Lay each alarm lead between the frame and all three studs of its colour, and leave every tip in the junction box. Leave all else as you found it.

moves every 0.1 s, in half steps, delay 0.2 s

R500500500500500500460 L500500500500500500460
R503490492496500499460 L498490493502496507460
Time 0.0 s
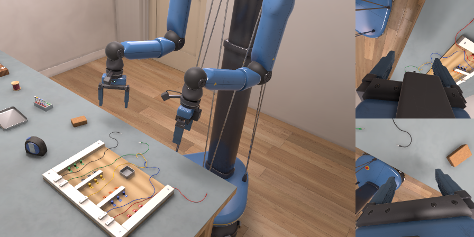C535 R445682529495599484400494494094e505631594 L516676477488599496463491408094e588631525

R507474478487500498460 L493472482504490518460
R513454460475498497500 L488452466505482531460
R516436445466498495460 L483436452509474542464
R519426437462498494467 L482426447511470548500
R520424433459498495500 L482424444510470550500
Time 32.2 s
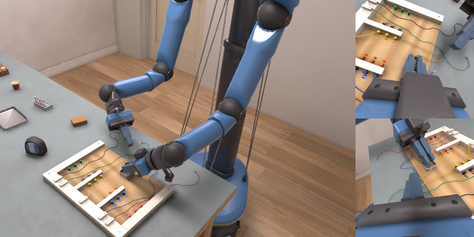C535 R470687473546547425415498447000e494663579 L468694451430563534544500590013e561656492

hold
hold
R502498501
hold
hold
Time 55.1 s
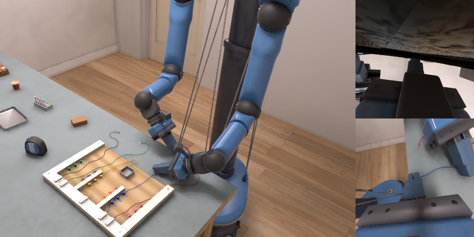C535 R511697480558568456440500420002e505665580 L493699456415546526469498405000e582666511

R423458493494508495500
R426450472490512493500
R428452456489516492500
R433464440487518490500
R437480428486520489500
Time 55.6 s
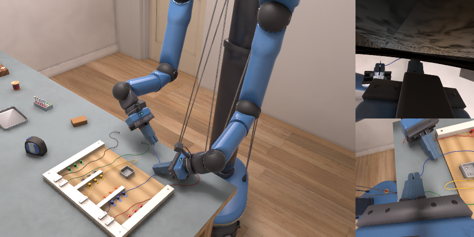C535 R490688479558562447434498425002e498664578 L493699456415546526469497405000e582666511

R444500421485522486500
R455514417486522485500
R474520418490518487500
R492520424493514492500
R495518444496510495500
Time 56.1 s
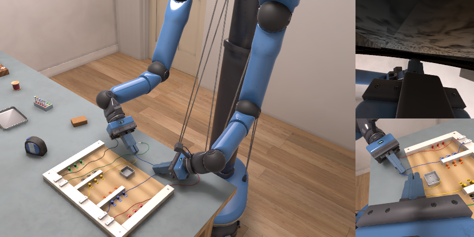C535 R475686459554548430421499438002e489659567 L493699456415546526469497405000e582666511

R488512466
R488506483
R492502491
R495502496
hold
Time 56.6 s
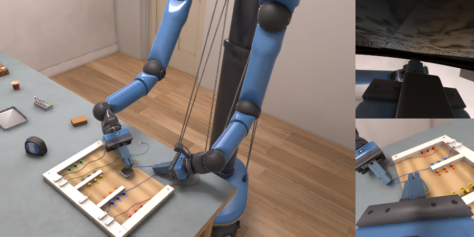C535 R473689448551544427418500443002e485653558 L493699456415546526469498405000e582666511

hold
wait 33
L497502498
L494494495
R498502499 L497476490
L507458490500500500500
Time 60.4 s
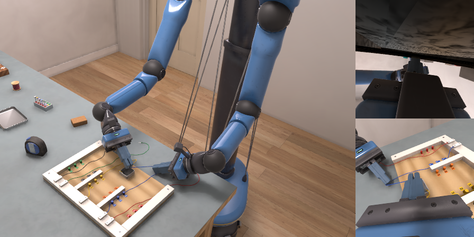C535 R473690448551544427418500443002e485653558 L493699456415547526469498405000e581666511

R499504502 L516448492
R500510503 L518450496
R500514500 L511468498
R500516500 L504486498
R498510499
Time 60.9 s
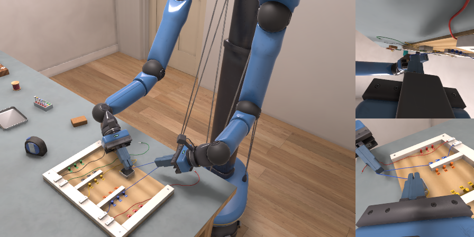C535 R472692448551544427418500443002e484653558 L495688454415547526470498405000e582666510

R500504500500502500511
hold
L502500501
hold
L500500500
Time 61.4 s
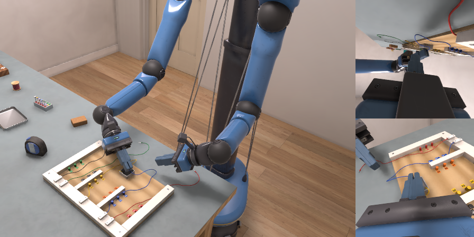C535 R472693448551544426418500443006e485653558 L496687454416547526469498405000e582666510

hold
hold
hold
R500490500 L487500518500502497540
R499480502 L473502537498504496540
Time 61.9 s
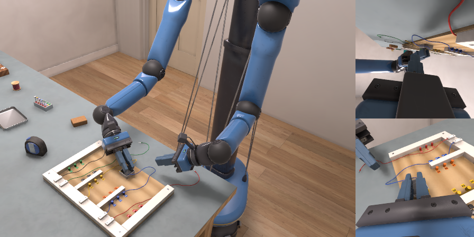C535 R472693448551544426418500443013e485653558 L496687454416547526469498405000e582666510

R495470504500500503500 L456502559496508495540
R488464509501500506487 L447502575498510493540
R470460520502502514500 L442504581499510492540
R452460531505504524500 L439504582497510490532
R435458541507504530500 L439504582496512492500
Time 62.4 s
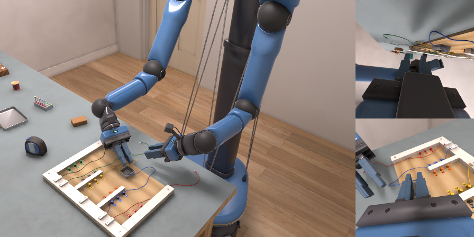C535 R470686449549547426418498444013e485653559 L485688468420552531463498407032e581666513

R427460548507504535500 L440502580498512493500
R421460549507506538500 L440504580498510493500
R420460550509506539500 L440504580496510492500
R420460550509506539500 L442504581497510490500
R420460550509506539500 L443502577499510492500
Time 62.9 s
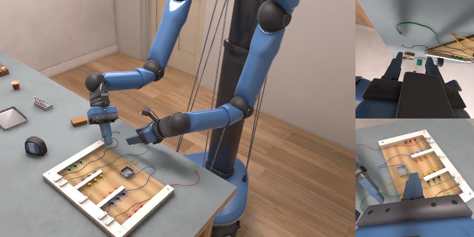C535 R451675461528563428419475447000e484656565 L468689490428559537454498411057e576666516

R420460550509504539500 L456502562498508493500
R419462549509506539500 L469500542498506496500
R419462549509506539500 L484500521
R420460550509506539500
R419460549509506539500
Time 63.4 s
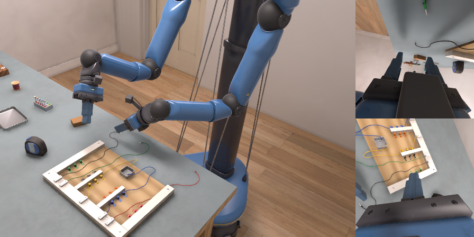C535 R429664476499574432430451448000e480656567 L456690507435564540447500415057e567664516

R419462549508506536500
R417462551508506536500
R420462550509506539500
R429466545507506535500
R444472535505504526500
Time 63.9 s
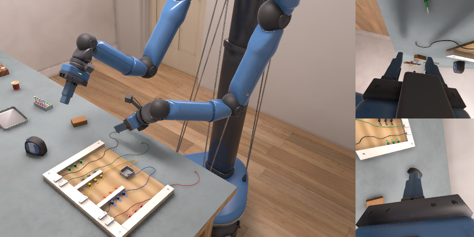C535 R407654490469573439448433447000e476655569 L456690507435564540447500415057e567664516

R467484521504502515500
R488494506502502507500
hold
hold
hold
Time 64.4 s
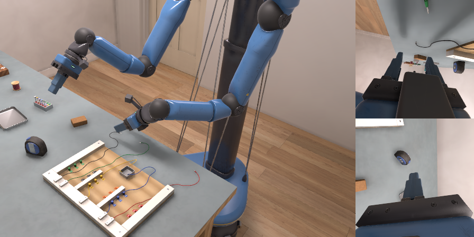C535 R396649496455569443458427446000e474654571 L456690507435564540447500415057e567664516

L495506504492500487460
L487514508483498470460
R499500502 L479522512473496455460
L478530513467496443500
L476532512466496442469
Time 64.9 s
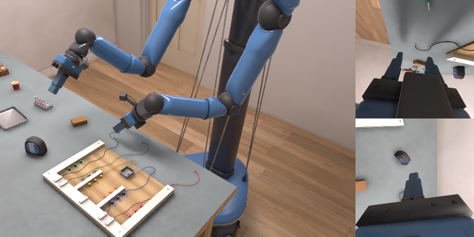C535 R397649496455569443458427446000e474654570 L455692508445576534448500415055e562663516

L480528510469496447500
L490524507479496464500
L495522504489498482500
L500518500
L500508500498500499484
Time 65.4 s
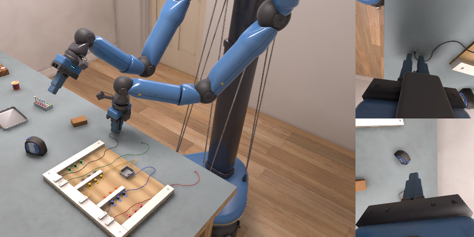C535 R396649496455569443458427446000e474654570 L450701511483598510451500413016e539651518

hold
hold
hold
hold
hold
